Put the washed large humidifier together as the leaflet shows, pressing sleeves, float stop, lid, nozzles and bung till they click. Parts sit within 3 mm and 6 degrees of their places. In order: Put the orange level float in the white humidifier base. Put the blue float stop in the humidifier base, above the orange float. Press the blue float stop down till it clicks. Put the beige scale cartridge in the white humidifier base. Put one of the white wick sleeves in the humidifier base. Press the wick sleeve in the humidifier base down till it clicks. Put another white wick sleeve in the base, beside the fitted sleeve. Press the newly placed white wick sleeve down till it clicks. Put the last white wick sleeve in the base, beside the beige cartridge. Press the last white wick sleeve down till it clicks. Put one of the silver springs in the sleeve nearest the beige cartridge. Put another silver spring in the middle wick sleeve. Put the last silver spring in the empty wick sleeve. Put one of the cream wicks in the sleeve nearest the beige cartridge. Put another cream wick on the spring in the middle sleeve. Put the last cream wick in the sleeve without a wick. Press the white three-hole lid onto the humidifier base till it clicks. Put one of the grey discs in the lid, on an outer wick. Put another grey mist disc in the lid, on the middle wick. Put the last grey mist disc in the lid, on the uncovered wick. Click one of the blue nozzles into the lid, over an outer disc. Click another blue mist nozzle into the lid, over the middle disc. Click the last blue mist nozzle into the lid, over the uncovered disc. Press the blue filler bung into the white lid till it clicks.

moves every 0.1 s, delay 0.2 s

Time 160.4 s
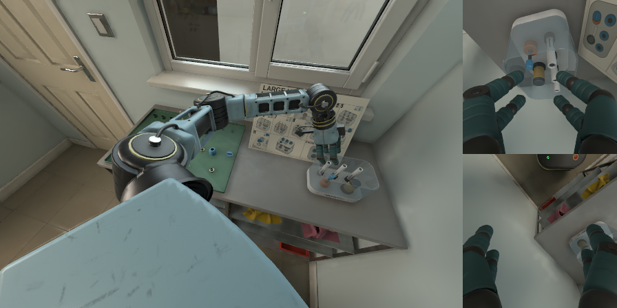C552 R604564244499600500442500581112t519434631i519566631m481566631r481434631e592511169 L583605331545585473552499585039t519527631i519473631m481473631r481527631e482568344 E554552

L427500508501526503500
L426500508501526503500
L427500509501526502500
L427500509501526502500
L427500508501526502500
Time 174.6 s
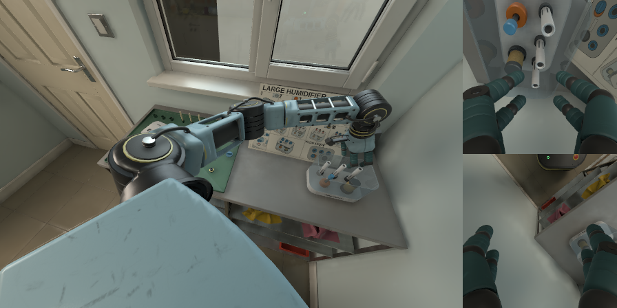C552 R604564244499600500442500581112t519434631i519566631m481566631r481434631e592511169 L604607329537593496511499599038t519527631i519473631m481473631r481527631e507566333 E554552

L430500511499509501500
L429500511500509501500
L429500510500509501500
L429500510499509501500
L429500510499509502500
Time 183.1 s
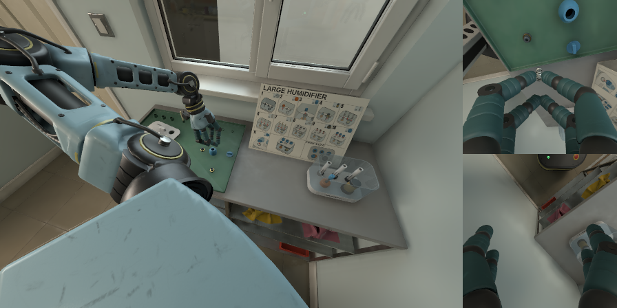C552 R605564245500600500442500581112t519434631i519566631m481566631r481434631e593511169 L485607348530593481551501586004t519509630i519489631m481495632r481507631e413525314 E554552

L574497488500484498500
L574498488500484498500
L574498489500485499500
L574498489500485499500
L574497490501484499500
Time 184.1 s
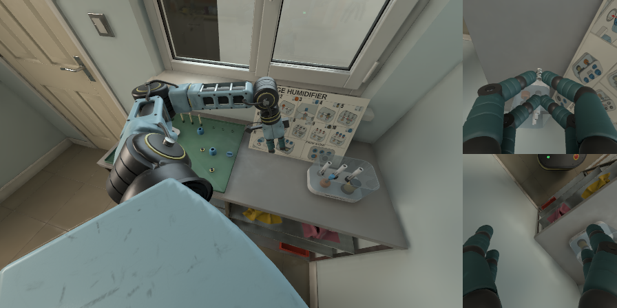C552 R605564245500600500442500581112t519434631i519566631m481566631r481434631e593511169 L545605340536593495511501599004t519509630i519489631m481495632r481507631e449563344 E554552

L573498488501484499500
L572498488501484499500
L571499489501485499500
L565504490502487499500
L555510491502490499500
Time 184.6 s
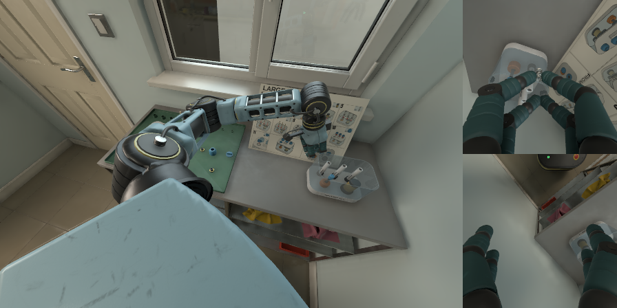C552 R604564245500600500442500581112t519434631i519566631m481566631r481434631e592511169 L575605337536593503489501599004t519509630i519489631m481495632r481507631e481573342 E554552

L537516493501493499500
L520517495
L507513498
hold
hold
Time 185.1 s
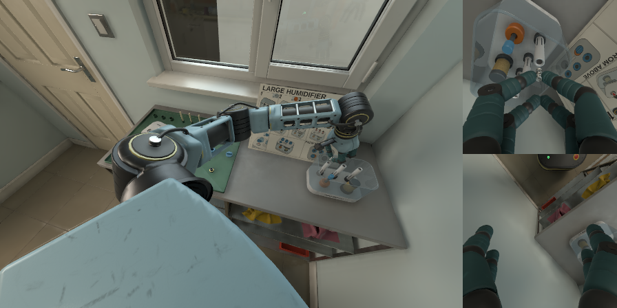C552 R604565244500600500442500581112t519434631i519566631m481566631r481434631e592511169 L596609334535593508476501597004t519509630i519489631m481495632r481507631e501573335 E554552

hold
hold
hold
hold
L498500500
hold
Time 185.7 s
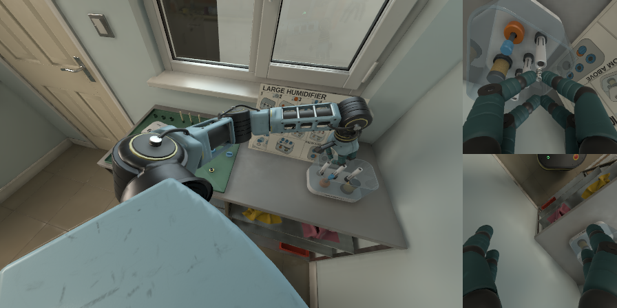C552 R604565244500600500442500581112t519434631i519566631m481566631r481434631e592511169 L597611334536593509475500597004t519509630i519489631m481495632r481507631e501574334 E554552

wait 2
L499502501
L499505502
L498508502
L498508501
hold
L499502499
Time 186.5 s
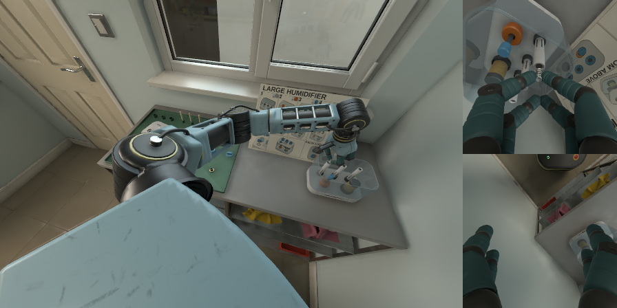C552 R604564244500600500442500581112t519434631i519566631m481566631r481434631e592511169 L596613334536593509475500597004t519509630i519489631m481495632r481507631e501574334 E554552

hold
hold
hold
Lt500496499i500506498m500507497r500493497
Lt500499500i500502499m500502499r500498499
Lt500501500i500499500m500499500r500501500
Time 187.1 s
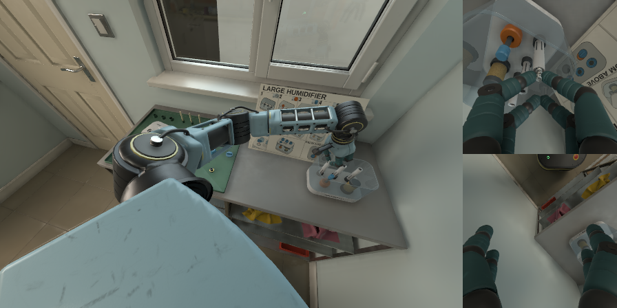C552 R604564244500600500442500581112t519434631i519566631m481566631r481434631e592511169 L596614334536593509475500597004t519509630i519489631m481495632r481507631e501575334 E554552

Lt500503500i500497500m500497500r500503500
Lt500505500i500495500m500495500r500505500
Lt500517500i500483500m500480499r500518499
Lt500515500i500486500m500481499r500518499
Li500491500
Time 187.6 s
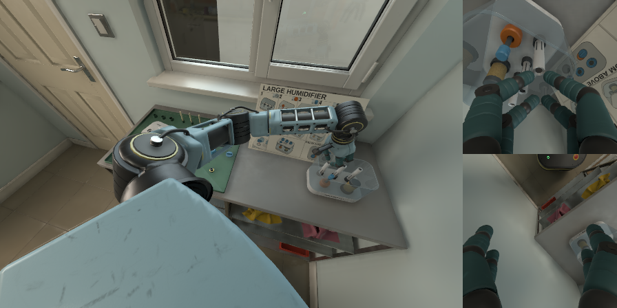C552 R604564244500600500442500581112t519434631i519566631m481566631r481434631e592511169 L596614334536593509475500597013t519513631i519484631m481491632r481511632e501575334 E554552

Lr500506500
hold
L499497500
L498488500
L496479501
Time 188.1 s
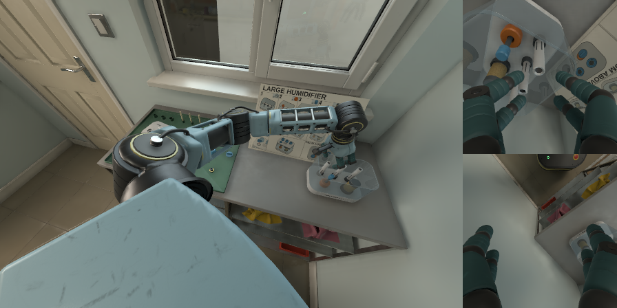C552 R604564244500600500442500581112t519434631i519566631m481566631r481434631e592511169 L596614334536593509475500597038t519527631i519473631m481473631r481527631e501575334 E554552

L487475506500498500500
L475478512500495500500
L461486519500492500500
L450494524501489500500
L443498528500488499500
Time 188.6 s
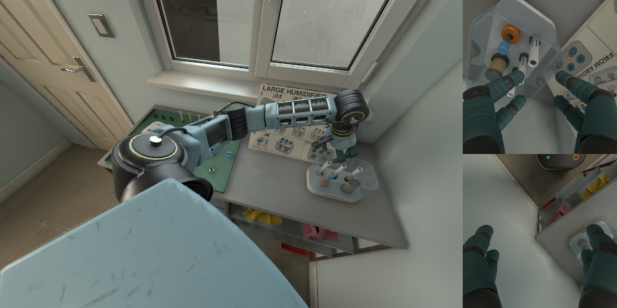C552 R604565244499600500442500581112t519434631i519566631m481566631r481434631e592511169 L592607337536593510472500596038t519527631i519473631m481473631r481527631e498573336 E554552

L439500530500486499500
L437500531500486499500
L436500531500486500500
L436500531501486500500
L436500531500486500500
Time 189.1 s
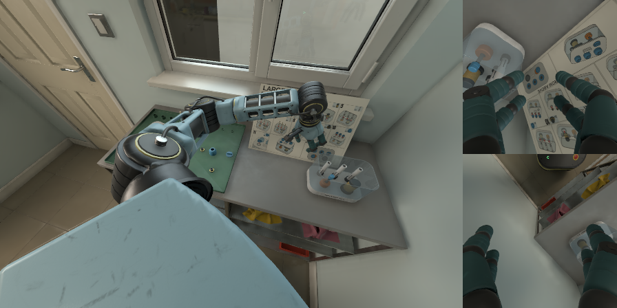C552 R604564244499600500442500581112t519434631i519566631m481566631r481434631e593511169 L569606349536592517455501589038t519527631i519473631m481473631r481527631e477573343 E554552

L436500531501485500500
L436499530500485500500
L436499530500486500500
L436499530500486501500
L436499531501486501500
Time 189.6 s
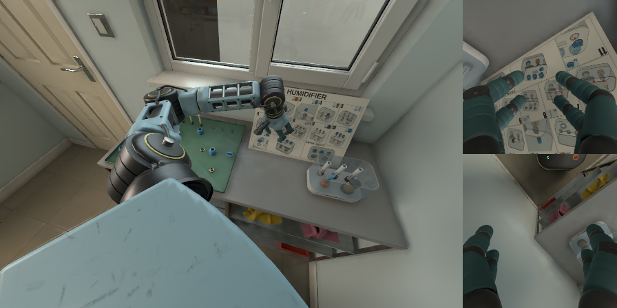C552 R604564245499600500442500581112t519434631i519566631m481566631r481434631e593511169 L543606362532591525438500578038t519527631i519473631m481473631r481527631e451565344 E554552

L437499530501486500500
L437499530501486500500e463449477
L437499529501486500500e469454475
L436499530501485500500
L436498530501485500500
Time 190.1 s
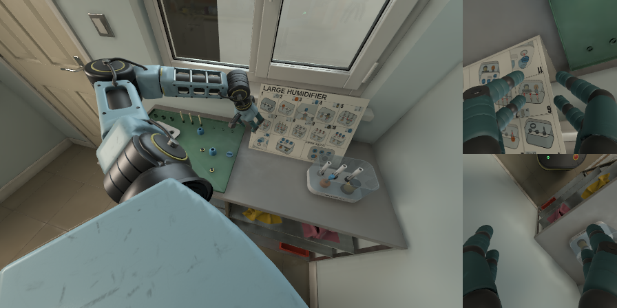C552 R605564245500600500442500581112t519434631i519566631m481566631r481434631e593511169 L517606375527591532424500564038t519527631i519473631m481473631r481527631e431544337 E554552

L436498530501485500500
L437498529501486500500
L437499529501486500500
L437499529501486500500
L437499529501486500500
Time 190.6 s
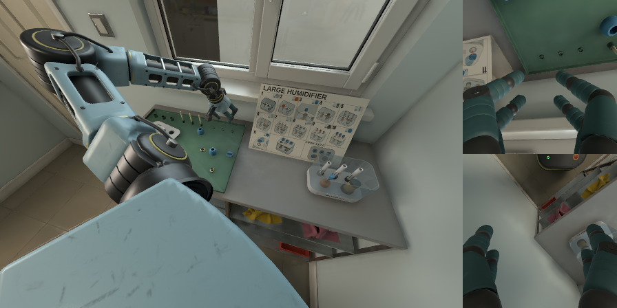C552 R605564245500600500442500581112t519434631i519566631m481566631r481434631e593511169 L490606388520590538412500547038t519527631i519473631m481473631r481527631e422529327 E554552

L437499529501486500500
L437499529501485500500
L437499529501485500500
L437499529501485501500
L438501529501486501500e497509501
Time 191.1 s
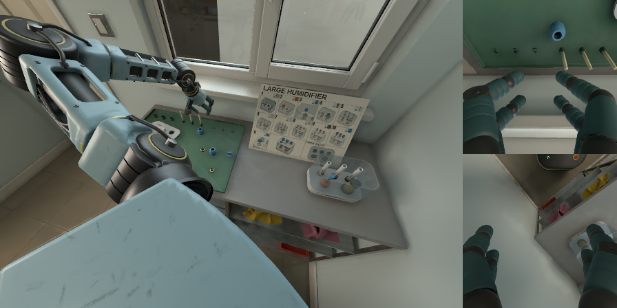C552 R605564245500600500442500581112t519434631i519566631m481566631r481434631e593511169 L464606401513590542404501528038t519527631i519473631m481473631r481527631e418524321 E554552

L439504530502486501500
L441509531502487501500
L449514531
L459518528
L474519522
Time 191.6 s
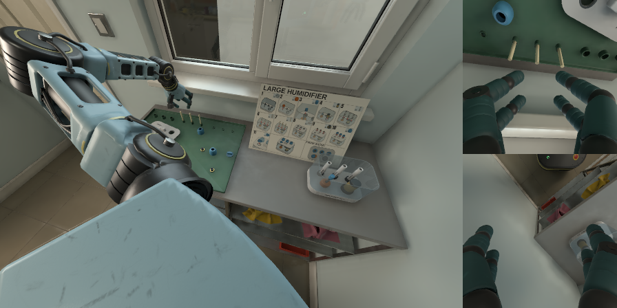C552 R605564245500600500442500581112t519434631i519566631m481566631r481434631e593511169 L439608415504589545400500509038t519527631i519473631m481473631r481527631e417528321 E554552

L486517515
L495511507
L499505502
hold
hold
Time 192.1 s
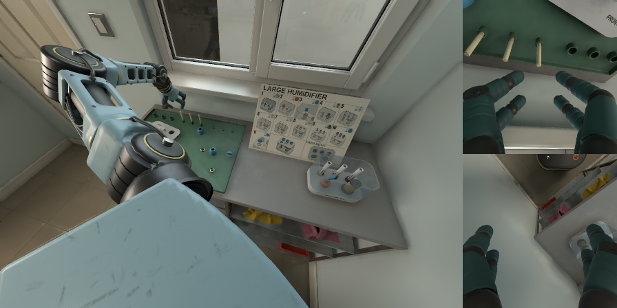C552 R605564245500600500442500581112t519434631i519566631m481566631r481434631e593511168 L430615422503589545400500507038t519527631i519473631m481473631r481527631e420536327 E554552

hold
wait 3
L501498498
hold
hold
hold
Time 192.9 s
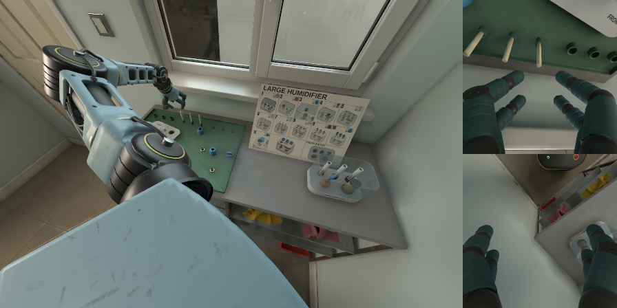C552 R605564245500600500442500581112t519434631i519566631m481566631r481434631e593511169 L430615423503589545400499507038t519527631i519473631m481473631r481527631e420536327 E554552

L501507505500499499500t500495500i500505500m500505500r500495500
L501514511
L502522514t500495500i500505500r500495500
L502525513t500496500i500505500m500505500r500495500
L501522508500500500500t500496500i500505500r500495500
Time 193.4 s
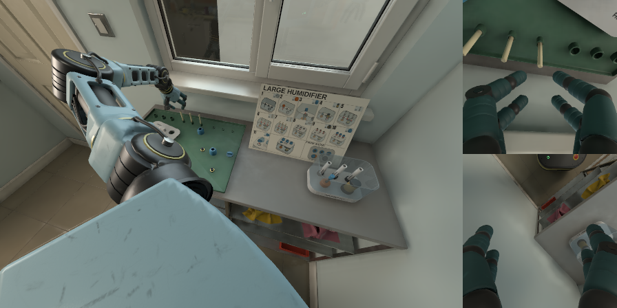C552 R605564245500600500442500581112t519434631i519566631m481566631r481434631e593511169 L430617425503589545400500506030t519523631i519477631m481477631r481523631e422538329 E554552

L500517503t500496500i500505500m500504500r500495500
L499509500t500496500i500505500m500504500r500495500
L499505499t500496500i500505500m500504500r500495500
L499502499t500496500i500505500m500504500r500495500
L500501499t500496500i500505500m500504500r500495500
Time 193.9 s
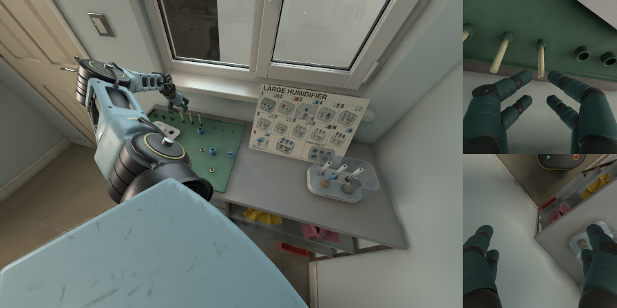C552 R605564244500600500442500581112t519434631i519566631m481566631r481434631e593511169 L431625428503589545400501506017t519517631i519483631m481482631r481516631e426544333 E554552

Lt500496500i500505500m500504500r500495500
Lt500496500i500505500m500504500r500495500
Lt500496500i500505500m500504500r500495500
Lt500501500i500499500m500504500r500495500
Lt500501500i500499500m500504501r500496500
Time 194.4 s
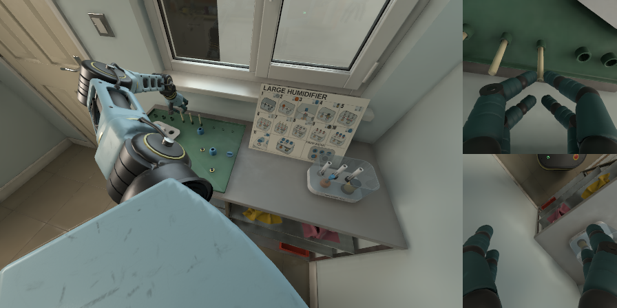C552 R605564245500600500442500581112t519434631i519566631m481566631r481434631e593511169 L431626428503589545400500506005t519511631i519490631m481488631r481509631e426545334 E554552

Lm500504500r500497500
Lm500505500
Lt500496499i500506498m500504498r500495498
Lt500493497i500511495m500509495r500490495
Lt500493497i500512495m500509495r500489494
hold
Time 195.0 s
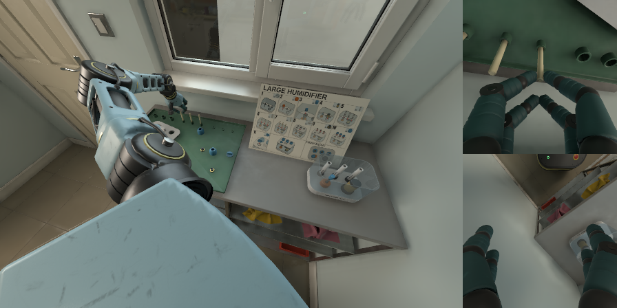C552 R605564245500600500442500581112t519434631i519566631m481566631r481434631e593511169 L431626428503589545400500506005t519511631i519490631m481493631r481506632e426545334 E554552

Lt500494498i500510496m500509496
L500494498
L500484498
L499472495
L499461490
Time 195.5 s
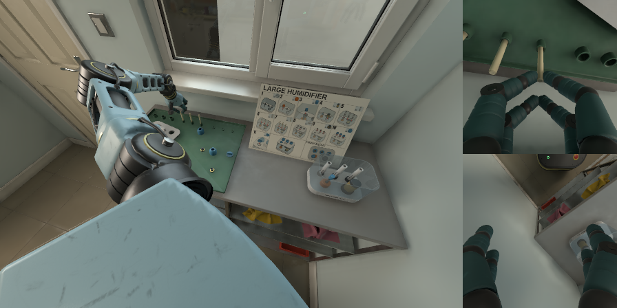C552 R605564245500600500442500581112t519434631i519566631m481566631r481434631e593511169 L431625428503589545400500506003t519510631i519491631m481493631r481504631e426544334 E554552

L499451484e482475479
L500443478e480471474
L506441473
L518444468500501500500
L533454466500504500500
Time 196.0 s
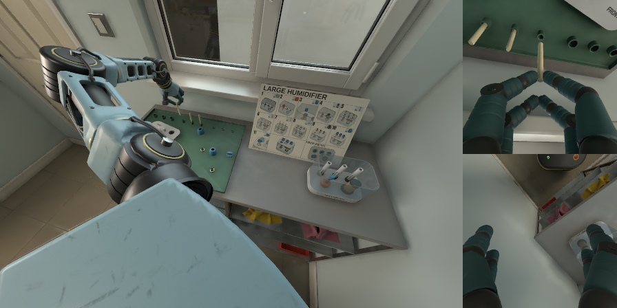C552 R605564245500600500442500581112t519434631i519566631m481566631r481434631e593511169 L431608423503589545400500506003t519510631i519491631m481493631r481504631e420536327 E554552

L546468465499507500500
L555481466499509499500
L561491467499510499500e499490492
L563496469499511499500
L564498469499511499500
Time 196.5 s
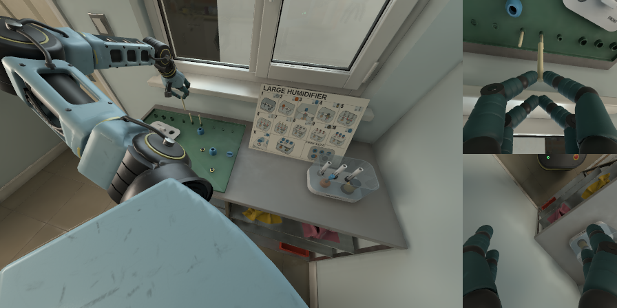C552 R605564245500600500442500581112t519434631i519566631m481566631r481434631e593511169 L446593410505589545401499513003t519510631i519491631m481493631r481504631e416523317 E554552

L564498469499511499500
L564499469500511499500
L565499469500511499500
L564499469500511499500
L564498469499511499500
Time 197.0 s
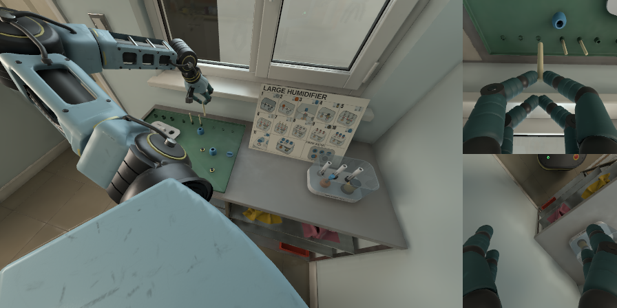C552 R605564245500600500442500581112t519434631i519566631m481566631r481434631e593511169 L473592398512589544404500528003t519510631i519491631m481493631r481504631e417521317 E554552

L563499469499511499500
L564498469500511499500
L563498469500511499500e517532530
L563498469500511499500
L563498469500511499500
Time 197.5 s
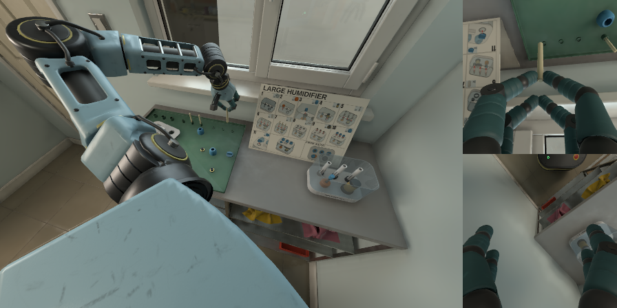C552 R605564245500600500442500581112t519434631i519566631m481566631r481434631e593511169 L499591385519589541409500542003t519510631i519491631m481493631r481504631e422525326 E554552

L563499470500511499500
L563499470500511499500
L562499470500510499500
L563498470500510500500
L564498469501510500500e570550512
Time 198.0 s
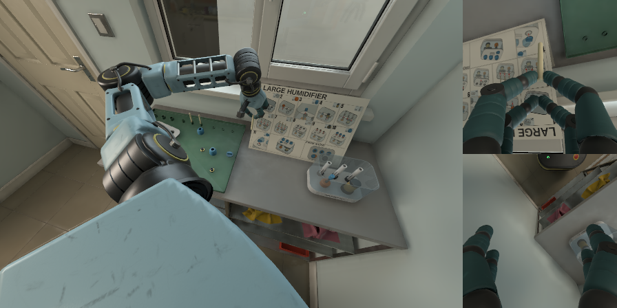C552 R605564245500600500442500581112t519434631i519566631m481566631r481434631e593511169 L526591373526589537417501556003t519510631i519491631m481493631r481504631e434549340 E554552

L564498468501511500500
L564498468501511500500
L563497468501511499500
L563498468501511499500
L563498469501511499500
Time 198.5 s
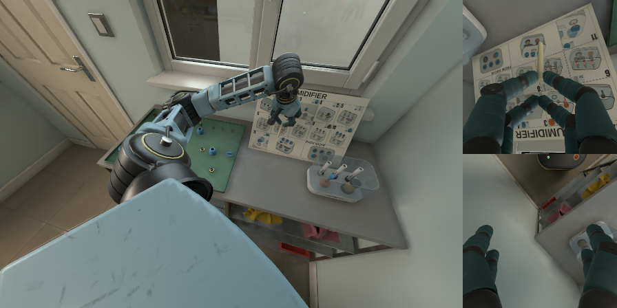C552 R604564245500600500442500581112t519434631i519566631m481566631r481434631e593511169 L552590361530590532426500568003t519510631i519491631m481493631r481504631e462570345 E554552

L562498469500511499500
L562498469500511499500
L562498469500510499500
L562499470500510499500
L562499470500511499500
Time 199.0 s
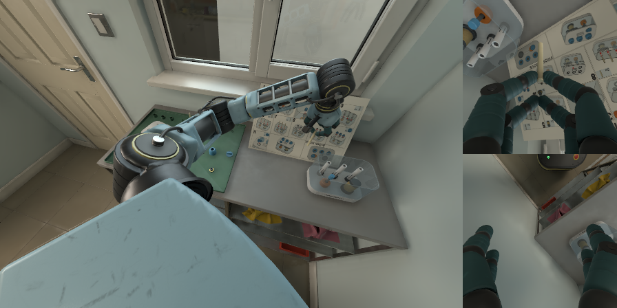C552 R604564245500600500442500581112t519434631i519566631m481566631r481434631e592511169 L578590348535590527438500578003t519510631i519491631m481493631r481504631e488572341 E554552

L562499470501511499500
L562499470501511499500
L561499470501510498500
L557503472500510498500
L549509476500508498500
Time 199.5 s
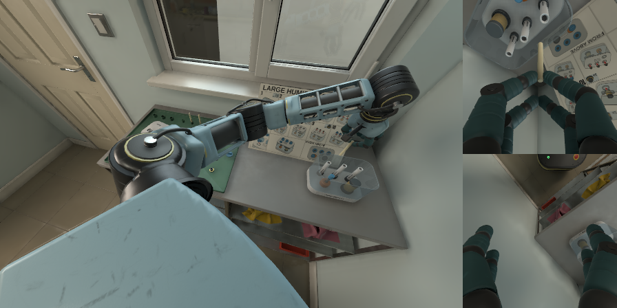C552 R604564244500600500442500581112t519434631i519566631m481566631r481434631e592511169 L605589335538590522450500587003t519510631i519491631m481493631r481504631e510567330 E554552

L536515483
L521518491500503498500
L509516497
hold
hold
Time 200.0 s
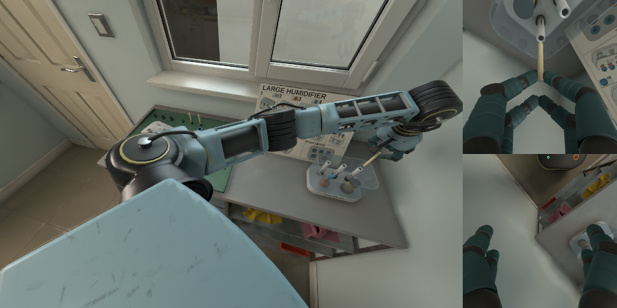C552 R604564245500600500442500581112t519434631i519566631m481566631r481434631e592511169 L622594327540590519458500591003t519510631i519491631m481493631r481504631e524560316 E554552

hold
hold
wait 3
L497500501
L496500501
hold
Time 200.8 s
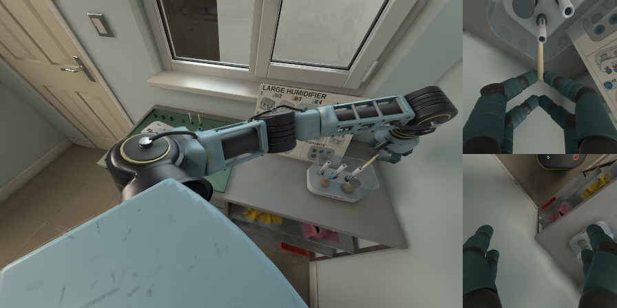C552 R604564244500600500442500581112t519434631i519566631m481566631r481434631e592511169 L623596327541589518458501591003t519510631i519491631m481493631r481504631e524561316 E554552

hold
L498499500
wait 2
L499504500500500501500
L499509500
L499516500
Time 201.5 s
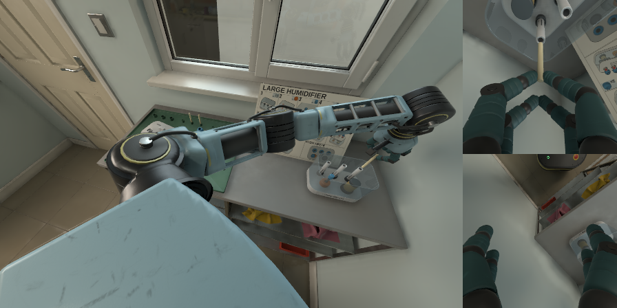C552 R604564244500600500442500581112t519434631i519566631m481566631r481434631e592511169 L622596327541589518458501591003t519510631i519491631m481493631r481504631e524562316 E554552

L499522500
L498530500
L498536500
L498534500
L498528500
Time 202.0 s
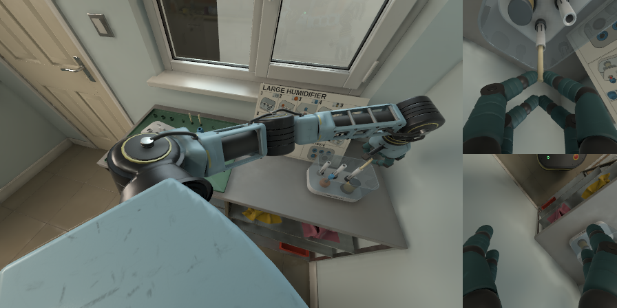C552 R604564244500600500442500581112t519434631i519566631m481566631r481434631e592511169 L623603327540590518458500591003t519510631i519491631m481493631r481504631e524564315 E554552

L498516500
L498508500
hold
hold
L498499500
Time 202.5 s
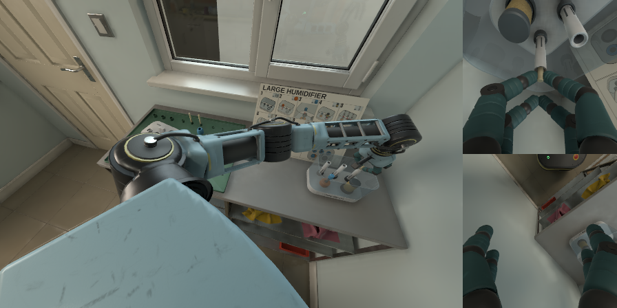C552 R604564244500600500442500581112t519434631i519566631m481566631r481434631e592511169 L623614327540590518458500591003t519510631i519491631m481493631r481504631e523568314 E554552

hold
Lt500497499i500505498m500505498r500495498
L498498500t500499500i500501500m500501500r500501500
Lt500502500i500498500m500498500r500502500
L498497500t500504500i500496500m500496500r500504500
L498491500t500511500i500490500m500488500r500513500
L498481500t500516500i500484500m500482500r500520500
L492474503t500512500i500487500
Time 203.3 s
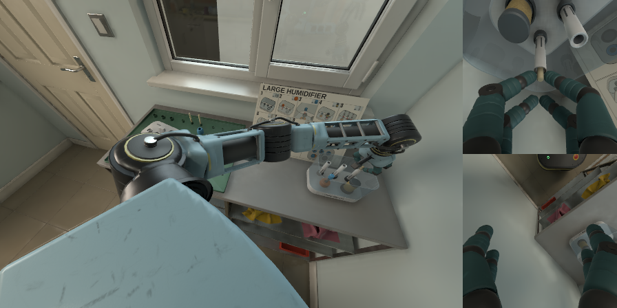C552 R604564244500600500442500581112t519434631i519566631m481566631r481434631e592511169 L623614327540590518458500591010t519513631i519487631m481490631r481508631e523568314 E554552

L482472508500499500500t500506500
L468478515500497501500
L454487522500496501500
L444495527499495501500
L438499531499494501500
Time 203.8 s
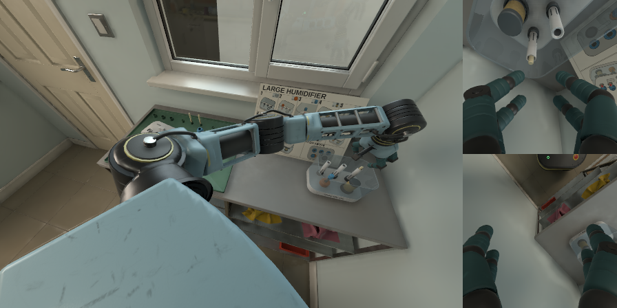C552 R604564244499600500442500581112t519434631i519566631m481566631r481434631e592511169 L617604330540590519457500590037t519527631i519473631m481473631r481527631e520567320 E554552

L436500532499494501500
L435501532500494502500
L435501531499494502500
L435501531499493502500
L435500532499493502500
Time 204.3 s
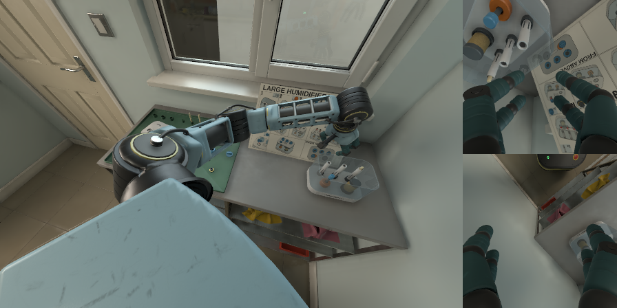C552 R604564244499600500442500581112t519434631i519566631m481566631r481434631e592511169 L592603343538590522450500586038t519527631i519473631m481473631r481527631e499574335 E554552

L435500532499493502500
L435500532499494502500
L435500532499494502500
L435500532499494502500
L435500531499494502500
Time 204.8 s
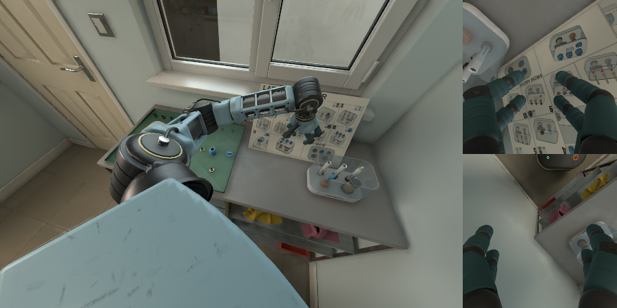C552 R604564244499600500442500581112t519434631i519566631m481566631r481434631e592511169 L566604356535590525442500581038t519527631i519473631m481473631r481527631e475575343 E554552

L435500531499494502500
L436500531499494501500
L436500531499493501500
L436500531500493501500
L436499531500493502500
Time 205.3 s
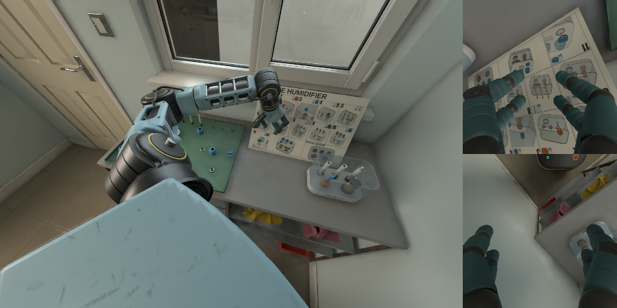C552 R604564245499600500442500581112t519434631i519566631m481566631r481434631e593511169 L539604370532591526435501576038t519527631i519473631m481473631r481527631e449566344 E554552

L436499530500494502500
L436498530499494501500
L436498530499494501500
L436498531499494501500
L436499531499494501500
